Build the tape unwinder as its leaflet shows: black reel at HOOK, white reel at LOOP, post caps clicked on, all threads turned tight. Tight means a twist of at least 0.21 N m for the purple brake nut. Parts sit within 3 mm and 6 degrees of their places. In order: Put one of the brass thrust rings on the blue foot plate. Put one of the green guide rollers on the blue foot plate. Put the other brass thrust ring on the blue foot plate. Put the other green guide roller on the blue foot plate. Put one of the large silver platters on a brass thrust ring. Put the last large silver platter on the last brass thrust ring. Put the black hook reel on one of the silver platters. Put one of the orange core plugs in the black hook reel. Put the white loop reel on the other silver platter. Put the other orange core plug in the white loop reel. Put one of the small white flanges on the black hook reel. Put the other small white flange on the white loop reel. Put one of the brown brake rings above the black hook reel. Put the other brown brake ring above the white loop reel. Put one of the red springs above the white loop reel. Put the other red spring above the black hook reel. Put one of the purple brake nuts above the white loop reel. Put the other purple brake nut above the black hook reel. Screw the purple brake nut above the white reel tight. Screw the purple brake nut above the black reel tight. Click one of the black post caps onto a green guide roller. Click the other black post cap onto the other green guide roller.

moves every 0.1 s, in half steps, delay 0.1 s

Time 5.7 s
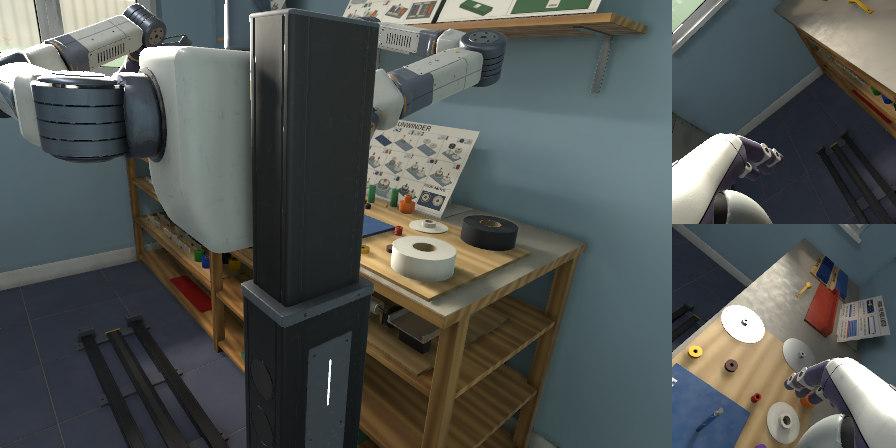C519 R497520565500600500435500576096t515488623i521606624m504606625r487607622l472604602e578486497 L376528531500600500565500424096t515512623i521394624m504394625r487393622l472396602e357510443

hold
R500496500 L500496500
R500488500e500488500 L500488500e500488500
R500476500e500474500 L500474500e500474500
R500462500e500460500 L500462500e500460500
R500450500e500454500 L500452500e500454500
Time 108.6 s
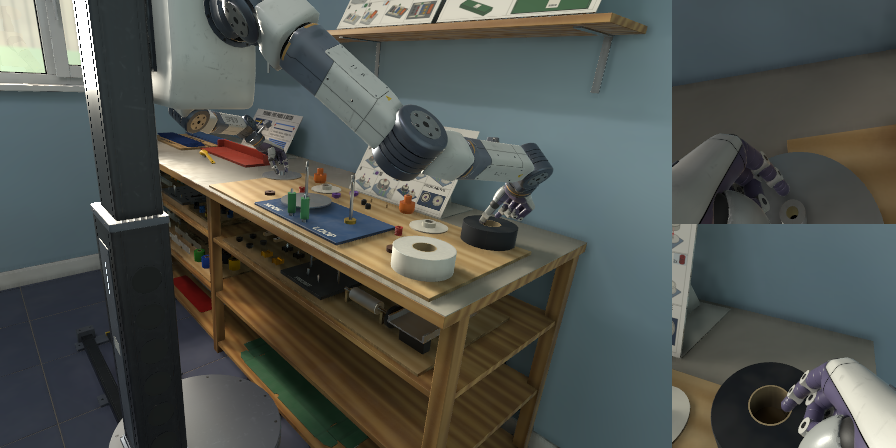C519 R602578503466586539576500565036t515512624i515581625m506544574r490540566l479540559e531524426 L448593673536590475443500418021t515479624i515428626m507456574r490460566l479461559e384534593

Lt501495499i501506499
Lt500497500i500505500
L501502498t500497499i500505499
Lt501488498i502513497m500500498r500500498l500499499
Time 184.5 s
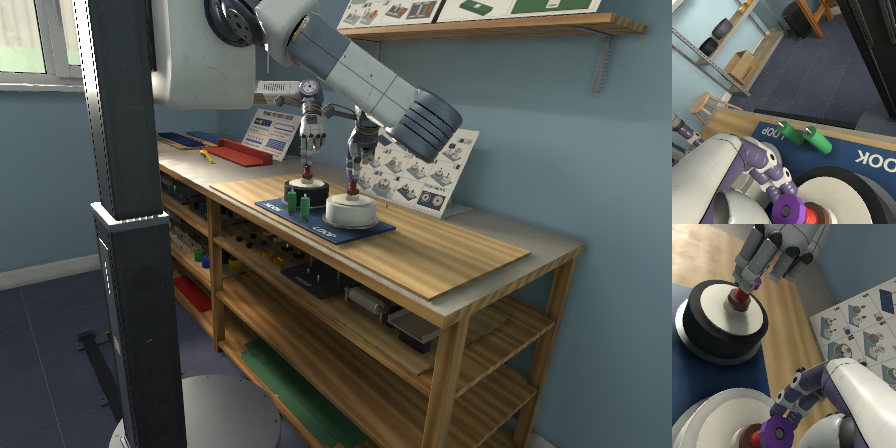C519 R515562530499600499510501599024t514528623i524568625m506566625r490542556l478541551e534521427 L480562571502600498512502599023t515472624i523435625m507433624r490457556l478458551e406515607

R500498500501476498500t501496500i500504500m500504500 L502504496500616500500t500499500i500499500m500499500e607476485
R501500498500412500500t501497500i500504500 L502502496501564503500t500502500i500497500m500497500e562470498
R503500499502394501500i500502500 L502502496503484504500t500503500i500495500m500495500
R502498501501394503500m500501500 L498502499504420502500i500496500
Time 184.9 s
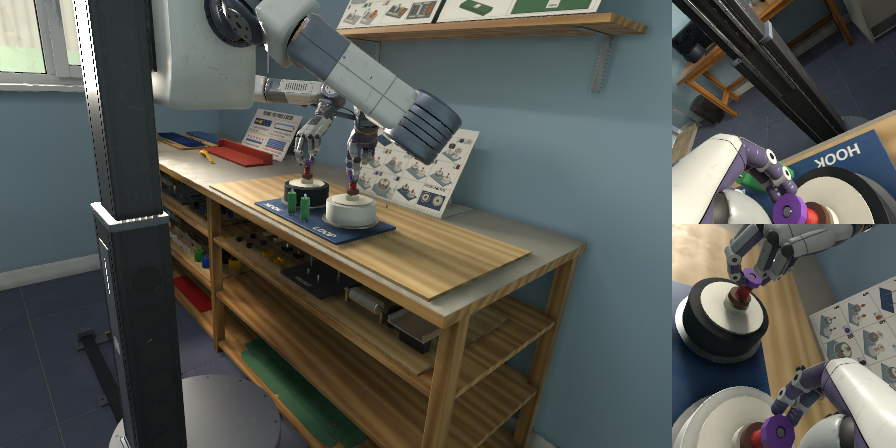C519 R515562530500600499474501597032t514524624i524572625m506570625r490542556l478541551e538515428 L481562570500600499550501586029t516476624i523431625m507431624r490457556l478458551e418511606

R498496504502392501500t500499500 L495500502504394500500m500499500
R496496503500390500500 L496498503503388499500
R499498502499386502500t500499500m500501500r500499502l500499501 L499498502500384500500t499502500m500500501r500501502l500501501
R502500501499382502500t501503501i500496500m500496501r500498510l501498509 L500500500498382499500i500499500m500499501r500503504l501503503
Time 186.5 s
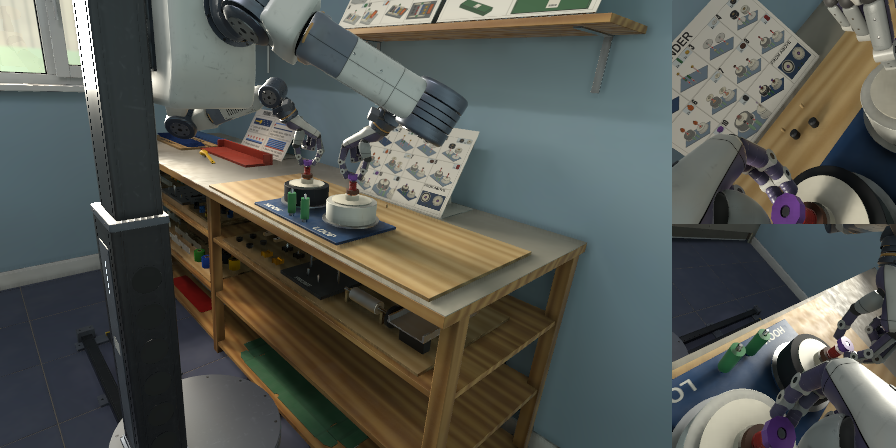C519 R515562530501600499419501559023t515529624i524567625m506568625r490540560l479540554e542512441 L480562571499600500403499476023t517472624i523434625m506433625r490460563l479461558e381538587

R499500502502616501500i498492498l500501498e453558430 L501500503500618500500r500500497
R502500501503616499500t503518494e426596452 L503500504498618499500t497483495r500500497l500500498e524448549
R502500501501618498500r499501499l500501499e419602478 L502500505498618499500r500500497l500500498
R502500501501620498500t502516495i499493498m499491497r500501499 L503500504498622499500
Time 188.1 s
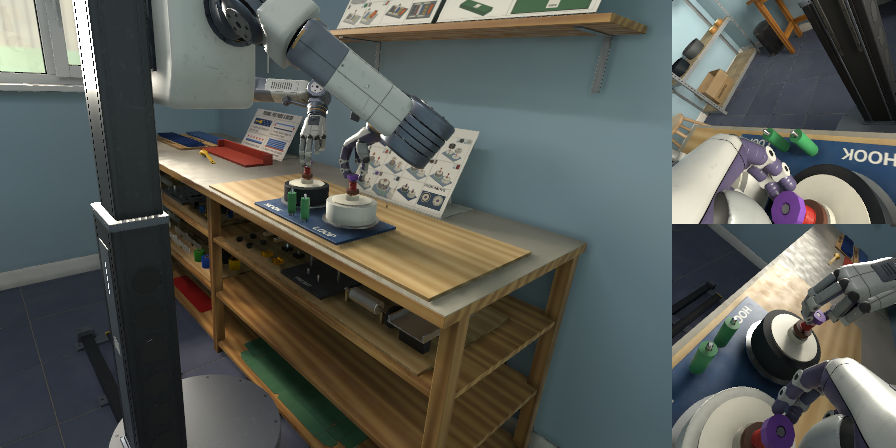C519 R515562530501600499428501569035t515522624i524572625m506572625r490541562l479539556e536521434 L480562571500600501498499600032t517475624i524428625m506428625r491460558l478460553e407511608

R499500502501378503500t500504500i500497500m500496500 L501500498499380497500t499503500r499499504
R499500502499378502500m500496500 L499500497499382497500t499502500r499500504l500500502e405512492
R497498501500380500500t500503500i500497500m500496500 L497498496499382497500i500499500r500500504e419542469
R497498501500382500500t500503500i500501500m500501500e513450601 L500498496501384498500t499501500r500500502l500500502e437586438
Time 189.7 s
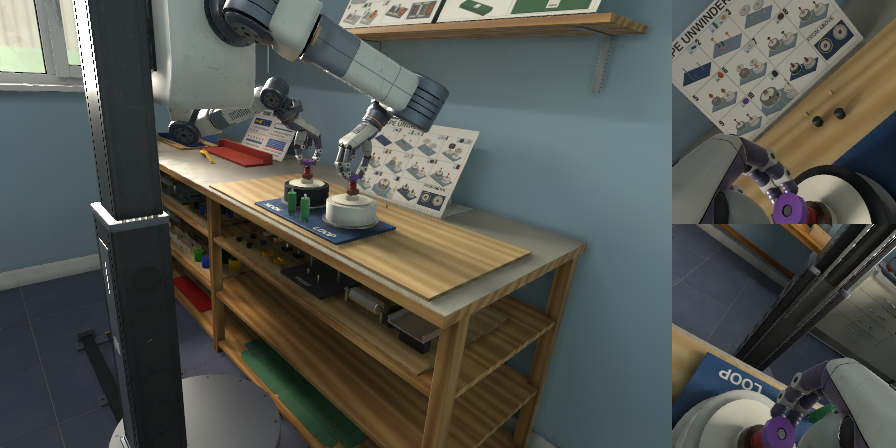C519 R515562531501600500414500449023t514529624i523567625m506567625r490541558l479541553e541510468 L480562571500600500417500445023t515472624i524434625m507435625r490460561l479460555e386542583

R499500497500608500500e510512406 L500498500500610500500l500500498
R498500499502614501500t503519494r499501499 L500500500498616499500t501485496m499506498r500499497l500499498
R498500499502614501500 L500500500498616499500t500487497l500499498
R498500499502614501500t503518495r500502499 L499498502498616499500e519446546
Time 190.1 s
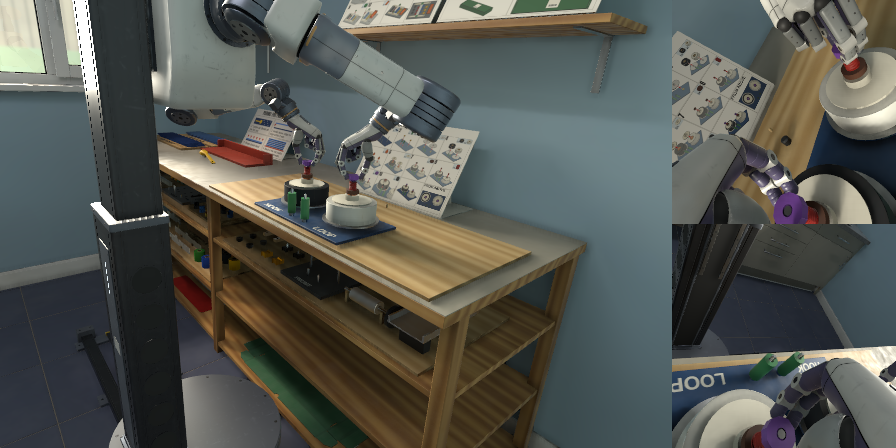C519 R515562530501600499404501527023t514529624i524567625m506567625r490542556l478542551e542513447 L480562571500600501403499524023t515472624i524433625m506435625r490459558l479460552e379525599

R498500499502614501500 L499498502498616499500t500489497i499506498m500504498r500499499l500499499
R500500500502614501500 L499500502497616501500t500491498i499505499l500499499
R498500499502610501500e472524427 L499500502497614501500t500493498i499504498m501503498r499499499
R498500499501610498500t502516495i499492498m500492497e454554445 L500500500499614502500t500493498i499506498m500504498r499499499
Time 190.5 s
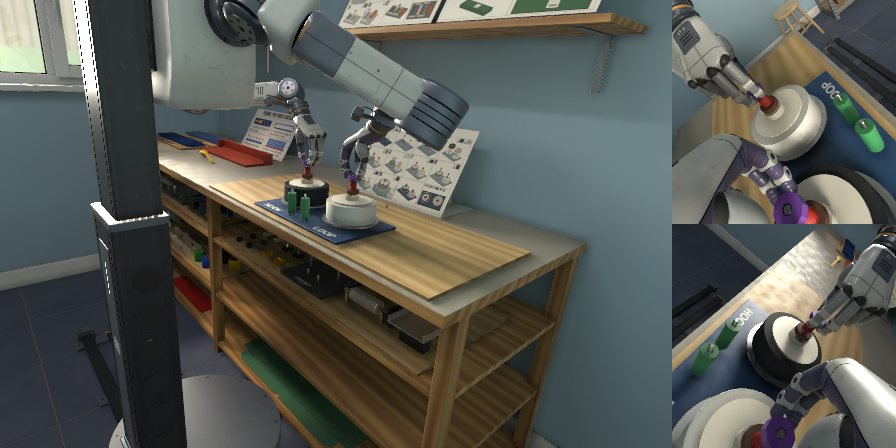C519 R515562530500600499442501581023t515529624i524567625m505567625r490543555l478542551e541513434 L480562571500600501439500579024t515472624i524432626m506434625r490458557l478458551e386521604

R498502499501610498500t502515495 L500498500500614500500t500492498i499507498m500505498
R499502502501610498500t502513496i499494498m500494498 L500498500500614500500t500491498
R499500502501610498500t501505499i499497499m500497499e450570510 L499498502499614502500t500496499i500503499m500502499
R499500502501608498500t500499500i500501500m500501500 L502498501499610502500t500501500i500499500m500499500e599470495
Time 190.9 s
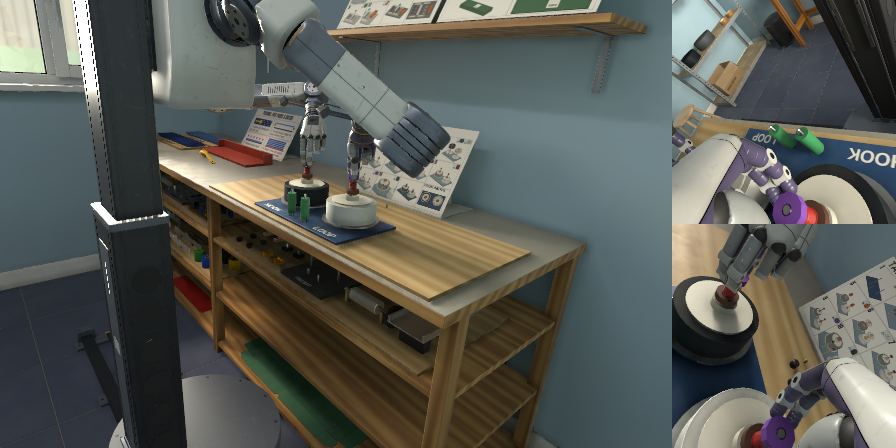C519 R515562530499600499511501599024t515528624i524567625m506567625r490543555l478542551e532523426 L481562571501600500512500599024t514472624i523433625m506434625r490458556l478458551e405519604

R500500500501546498500t500498500i500503500m500503500 L501498503500544500500t501503500i500496500m500497500e541472508
R500500500500464500500t500496500i500505500m500505500 L499498502500460500500t501504500i500495500m500495500
R500500500498404499500 L495500502502400501500
R499498502500388500500t500496500i500502500r500499502l500499501 L496500498500384500500t500503500i500499500r500501501l500500501e397524503
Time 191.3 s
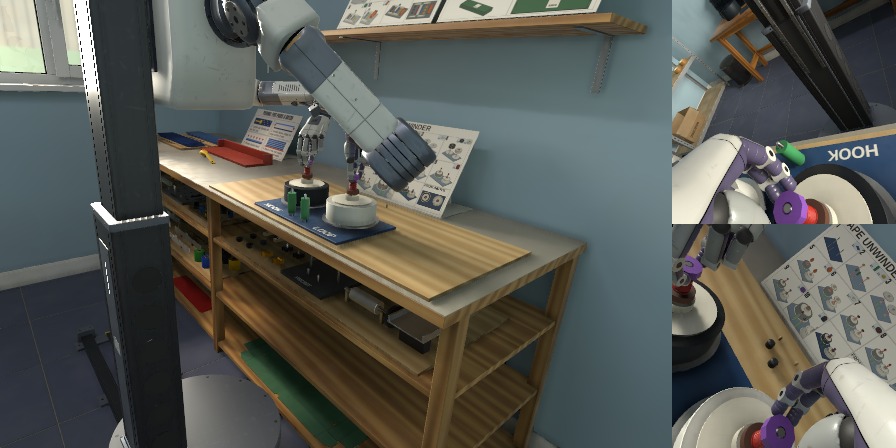C519 R515562530500600499515501599033t515524624i524572625m506572625r490543555l478542551e530526427 L481562571500600500516500599033t515476624i524427625m506429625r490458556l478458551e409516606

R502498501502386501500r500496504l500498504 L498500499500382500500t500502500m501499500r500501504l500502504
R504500502502390501500t500498500r500499505l500499503 L500502500498386499500t500502500m501499500l500501503
R502500501502390501500m501501500r500499503l501499505 L500500500499386497500r500501507l501501505
R499500502502388501500t500499500r500501504 L500500500499386497500
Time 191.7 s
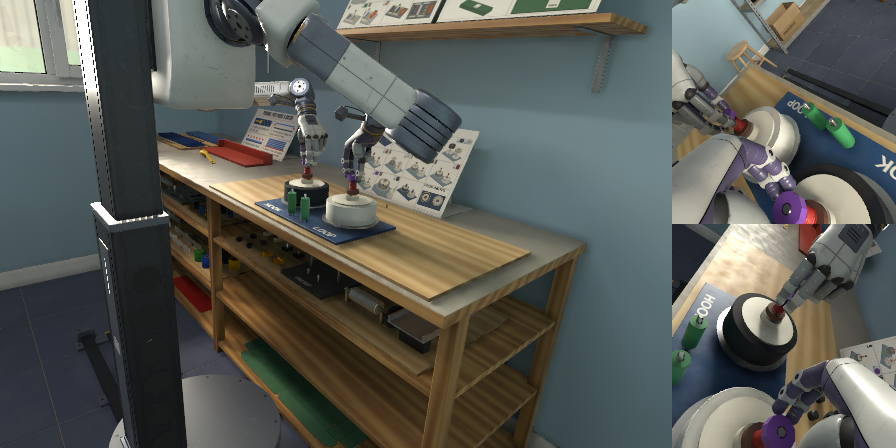C519 R515563530501600499452501588036t515522624i524573625m506572625r490541560l478540554e537517428 L480562571499600501450499587035t515478624i524428625m507428625r490459560l478460554e394519606

R499498502499390502500r500500504l501499504 L499498497499388497500r500501505l500500503e430514482
R499498502499390502500l500500502 L499498497499388497500r500500502l500500502e449532469
R499498502499388502500t500504500i500496500m500496500r500499503l500500502 L502498496501386498500t500496500i500504500m500504500l501501502
R499500502499386502500 L503498499501384498500
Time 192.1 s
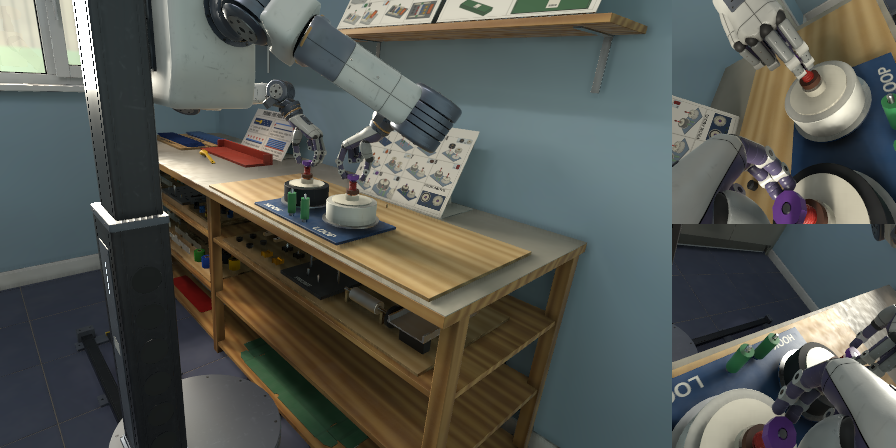C519 R515562530500600500405500532036t515521624i524572625m507573625r490541564l479539559e541515443 L480562571499600501404499529036t515478624i524428625m507428625r490460566l478460558e380521602

R499500502500386500500i500496500m500496500 L503498499501384498500i500504500m500504500
R498500504500384500500t500503500i500496500m500496500e496478604 L503498499501382498500t500497500i500504500m500504500
R499498502498432499500m500496500e505468564 L501498498501428498500t500497500i500499500
R500498500498516499500t500499500i500501500m500501500 L501498498501516498500i500501500m500501500
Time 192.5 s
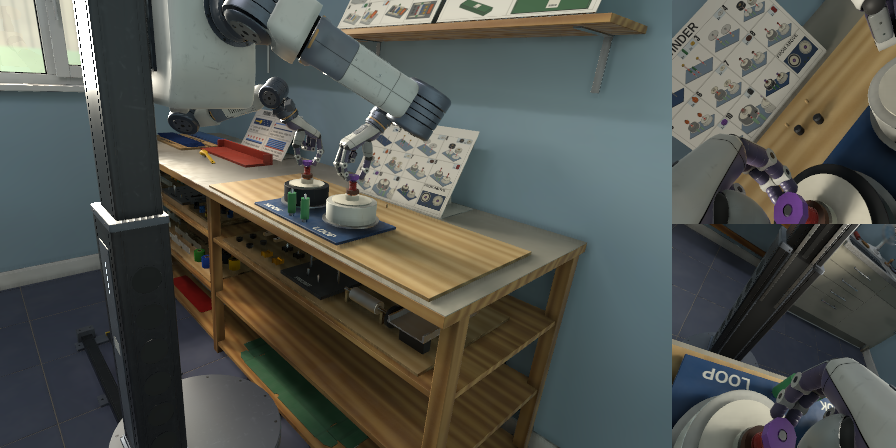C519 R515562531500600501410500456027t515525624i524567625m506567625r490540566l479539560e541511465 L480562571499600500412499452027t515475624i524432625m507433625r490460566l479461559e385537589

R501500498498588499500t501507498i499498499m500498499r500500499l500500499 L500500500503588499500t502489497i499504499m499504498r500500498l500500498
R501500498500616500500t502515496i499493498m499494497r500500497l500500497 L500498500501618498500t502482495i499509498m499507497r500500497
R501500498500618500500t502520495i499491498m499491497l501500497 L501498498498620499500t501482495i499509498m500508497l501500497
R501500498502616501500t501518495r500500497 L501498498496618498500t501482495i499511497m500509497r500500497e513406570
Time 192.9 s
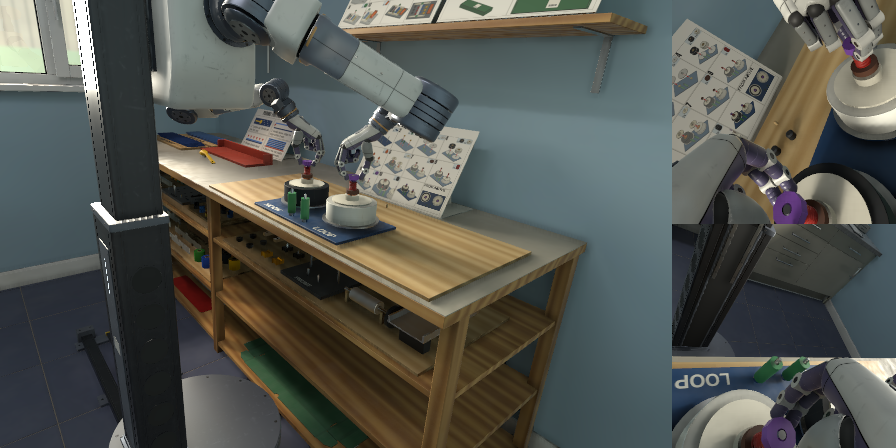C519 R515562530501600499402501521023t515529623i524566625m506567625r490540563l479539557e542513449 L480563571499600502401499517023t515471624i523432625m506434624r490460563l479461557e379524600

R500500500502612501500i499491498m500489497r500500497l501501498 L500498500496614498500i499512497r500500497l501499498e538410562
R500500500502608501500t501517495i499490498l501500498 L499498502498608499500t502481494i499511497l500500498
R500500500502606501500r500500497l500500498e475520426 L500498500498608499500t502483495r500500497l500500498
R498500499500608500500l500500498e451558438 L500498500498612499500
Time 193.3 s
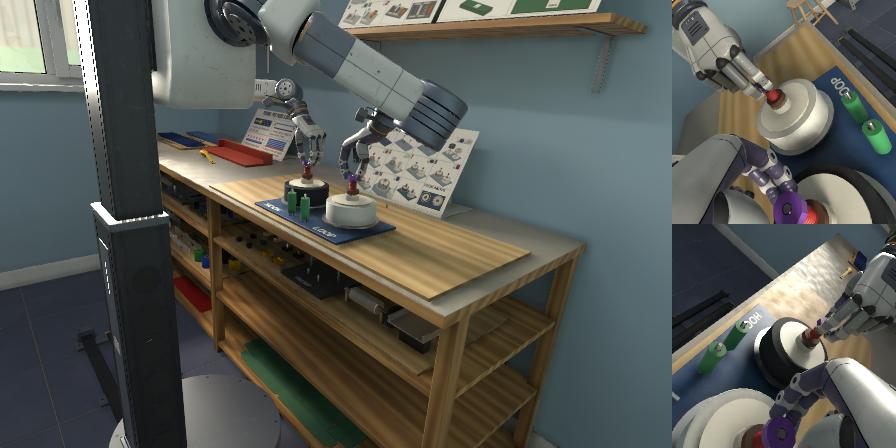C519 R515562530500600499442500581023t515529624i524566625m506567625r491540560l479539555e540514432 L480563571500600501439499580023t514471624i524433625m506434625r490460560l479461554e389512609

R500500500500614500500t501516495i498491497r500500497l500500498e435580455 L500498500497616501500t502488497i499508498m500507498r500499497l500499498
R500500500500618500500t501515496i498492498m499490497l500501498 L500498500500620500500t501491497i499507498m500506498l500499498
R500500500501620498500t501512497i499494498m500493497 L500498500500622500500t501493499i499505499m500504499e610484492
R500500500499622497500t500505499i500498499m500497499r500500501l500500501 L499498502500624500500t500497499i500502499m500502499r500500501l500501500
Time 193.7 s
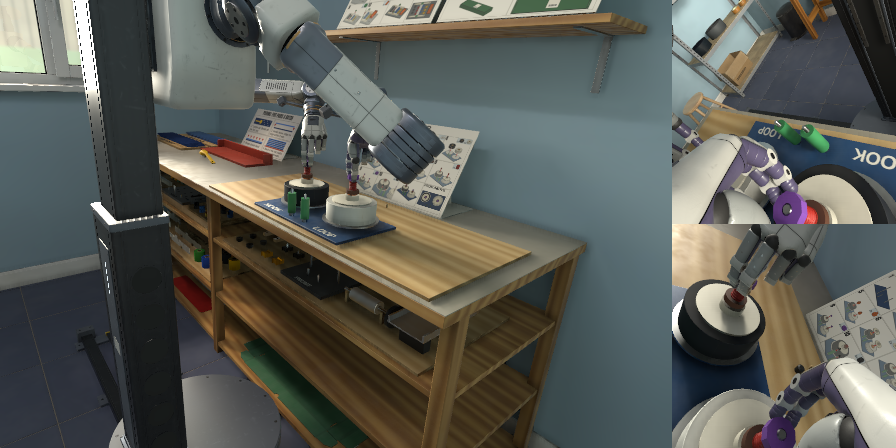C519 R514562530499600500505500600023t515528624i524566625m506567625r491540558l479540553e530526426 L481563571501600500505500600023t514472624i524433625m506434625r490459558l478460552e403512608

R502500501501614498500t500499500i500501500m500501500 L499498502502612501500t501500500i500499500m500499500r500501501l500501501
R502500501501540498500t500497500i500503500m500503500 L499498502501538503500t500502500i500497500m500497500r500501501
R500500500499452497500t500496500i500504500m500505500 L499500502501450503500t500504500i500496500m500496500e462500512
R503500499498394499500t500495500i500506500m500505500r500500502l500500502 L496500503500392500500t500506500i500495500m500495500r500500503l501500502
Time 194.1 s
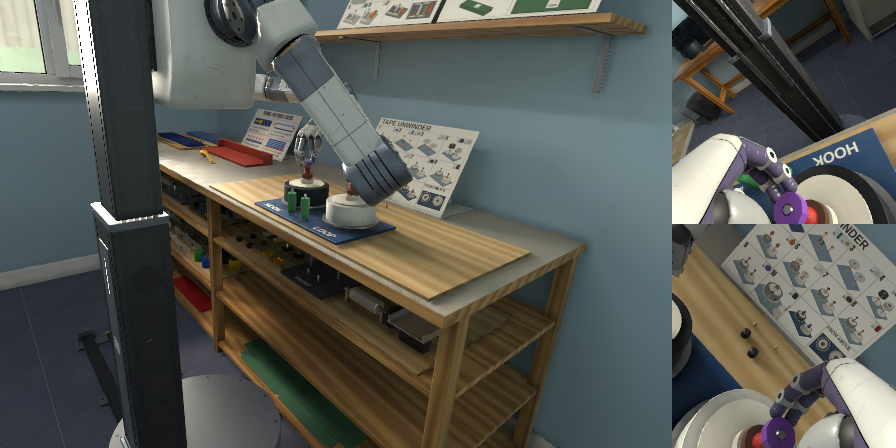C519 R515562530500600500545500589030t515525624i524569625m507571625r491540559l479540554e523535430 L481562571500600500544500590029t514474624i524429625m506430625r490460559l478461553e416510607

R501500498500380500500t500495500i500504500m500502500r500499503l501498503 L498500499500378500500i500498500r500500504l501501503
R502498501502380501500t500497500i499502500r499501504 L498500499498378499500t501503500r500501503l501500504
R502498501502386501500r499501504l500499502 L500500500499384497500r500500502l500500503
R504498502501390503500r500501503 L500500500499386497500r500500502l500500503
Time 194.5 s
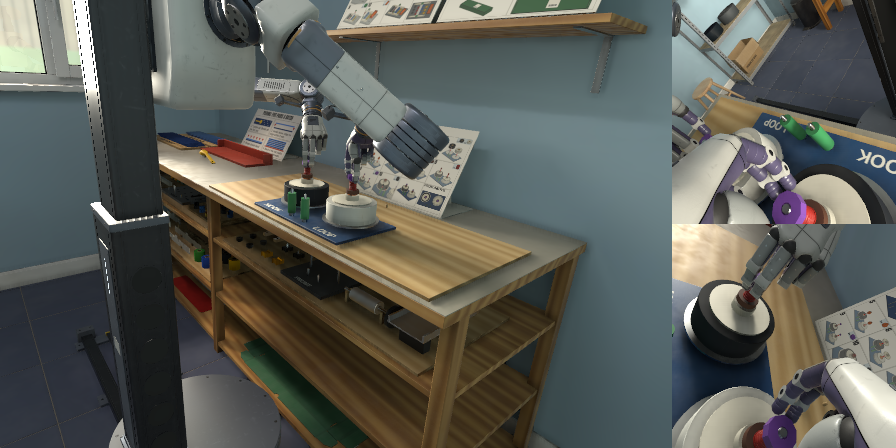C519 R515563530501600499477501597037t515521624i524573625m506573625r490540563l479538557e532524426 L480562571500600500475499597037t515479624i524427625m506427625r490461562l479461557e401511609

R501498503501388503500r500500502l500500501 L499498497499386497500r500500502
R501498503501388503500r500500502l500500501 L500498496499388497500r500500502l500500502e425518484
R501498503501388503500 L500498496499388497500e439560457
R501498503501388503500t500504500i500496500m500495500l500501502 L502498496499388497500t500496500i500505500m500505500r500499501e456592437
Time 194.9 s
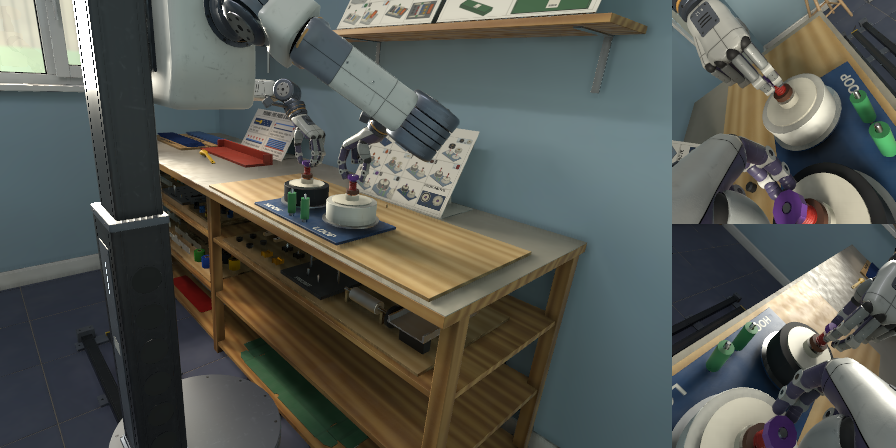C519 R515563530501600499412501548037t515521624i523573625m507573625r490540566l478538558e539518441 L480563571499600501411499546037t515479624i524427625m506427625r490461565l479461560e382515606

R498498504501388503500 L499498497501384498500
R498498504500384500500i500496500m500495500 L501498498501380498500t500496500i500505500m500505500
R498498504500382500500t500503501i500496501m500500499e503468607 L503498499501378498500t500497500i500501500m500504500
R501498503500394500500i500496500m500501499e510448593 L503498499501390498500t500497501m501500500e549584422
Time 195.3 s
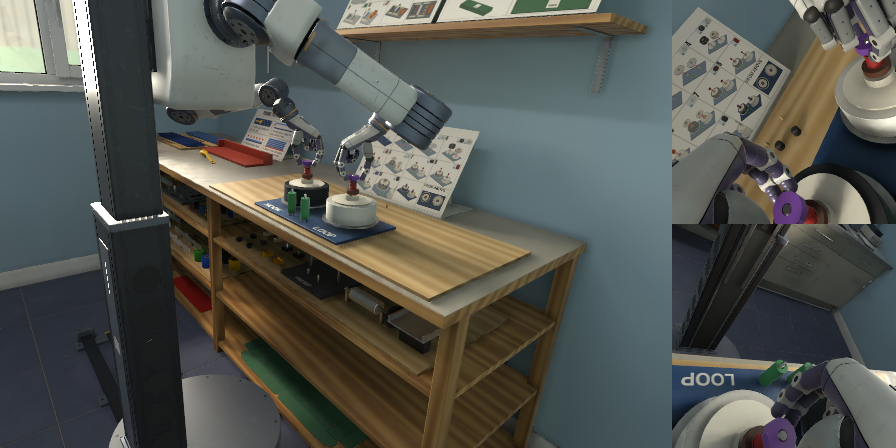C519 R515563531501600501404501473028t515525624i524568625m506568625r490540566l478539560e540515461 L480563571499600500405499469027t515475624i524432625m506433625r490460566l479461560e382532594

R502498501497434501500t500504500m500501500 L501496498501430498500t501500500i500502500m500501500
R502500501498472499500t500506499m500496500r500500499l501500499 Lt501492498i499505499m500504498r500500499l500500498
R500500500t501512496i499494498m500492498r500500497l501500497 L501498498503494499500t502483495i499509498m500508497r500500497l501500497
R500498500500500500500t501516495i499492497m499491497 Lt501483495m500508497
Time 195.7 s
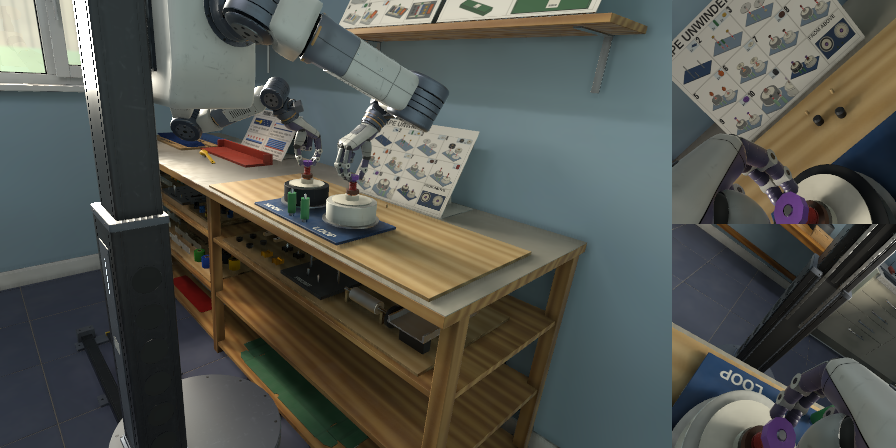C519 R515562531501600500416500446026t515526625i524567625m507568625r490540566l479539559e541510468 L480562571499600500419499442025t515474624i524433625m506434625r490460565l478461559e386539587

Rt501511497i499493498m499494498r500500497l501500497 Lt502482495i499510497m500509497r500500497l501499497
Rt501513496i499492498m500493498r500500497l501500497 Lr500500497
Rr500500497 Lt502482495l500500498
Rt502514496r500500497l500500498 Lr500500497l500500498
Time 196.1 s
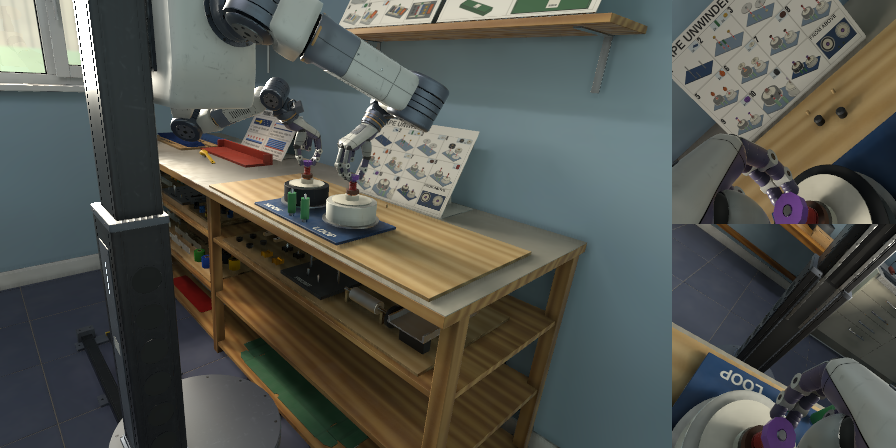C519 R515563531500600500416500446024t515527624i524566625m506566625r490540562l479539555e541510468 L480562571500600501419500441024t515473624i524434625m507435625r490460561l479460555e387539587

Rt502514497r500500497l500500498 L503496499
Lr500499497l500499498
Rr500501498l500501498
Lt501483495i499508498l500499498
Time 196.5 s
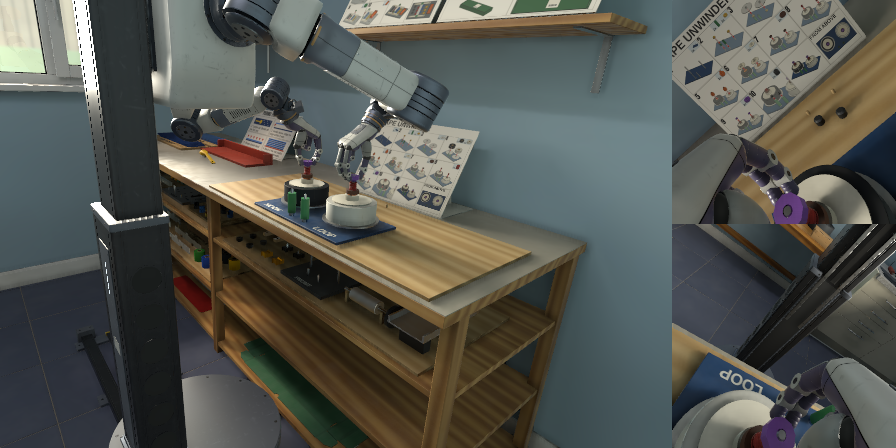C519 R515562531500600500416500446024t515527624i524566625m507566625r490540559l479539553e541510468 L480562571499600501419500441024t515474624i524435625m507435625r491459558l479460553e387540587

Rt501512497i499493498r500501498 Lt501484496m499507498r499499499
R501498498500502500500t501510497m499494498r499501499l500501499 L501496498500502500500t501485496i499507499l500499499
R501498498500530500500t501510498i499494499 L501498498500532500500r499499499
R501498498502572501500r499501499e511506440 L500498500498574499500t501487497i498506499m500506498r500499499
R501498498502604501500t502512497i499493498m500494498r500502499l500501500 L500498500498604499500t502489497i499504498m500505498r500498499
